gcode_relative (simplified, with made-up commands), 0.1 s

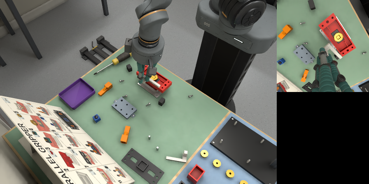R 445 -86 115, 2 -11 -99, -100 -8 -1, 15. Base. Camera 840 297 809, -40 -42 -82, -69 72 -3

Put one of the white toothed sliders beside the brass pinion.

G91 G1 X-13.7 Y-8.1 Z-0.9 A-0.6 B-0.4 C-0.5 S9.2
